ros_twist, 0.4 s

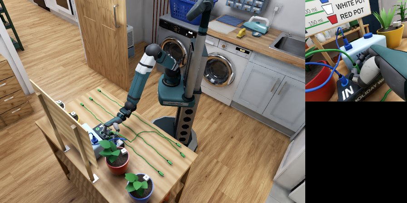R 420 558 71, -6 87 -48, 99 9 4, 3, tips 18 33 106, 18 58 108, 6 45 63. Base. Camera 170 1245 1038, 1 -73 -69, -100 -6 4

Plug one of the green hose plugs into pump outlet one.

twist: {linear: {x: 0.001, y: 0.001, z: -0.015}, angular: {x: 0.00, y: 0.00, z: 0.00}}
gripper: {position: 0.000}
thumb: {thumb_x: 0.000, thumb_y: 0.000, thumb_z: 0.000}
index: {index_x: 0.000, index_y: 0.000, index_z: 0.000}
middle: {middle_x: 0.000, middle_y: 0.000, middle_z: 0.000}
cmd_vel: {linear: {x: 0.000, y: 0.000}, angular: {z: 0.000}}
